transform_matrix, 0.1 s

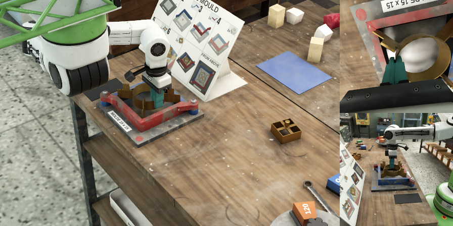R 675 210 69, 1 0 -100, 0 100 0, 4. Base. Camera -93 -952 1164, 45 63 -63, 81 -58 -1
matrix: -1.000 0.002 0.006 0.675 0.002 1.000 0.001 0.210 -0.006 0.001 -1.000 0.069; gripper: 0.004
base: 0.000 0.000 0.000

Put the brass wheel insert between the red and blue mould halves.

matrix: -1.000 0.002 0.006 0.675 0.002 1.000 0.006 0.210 -0.006 0.006 -1.000 0.067; gripper: 0.000
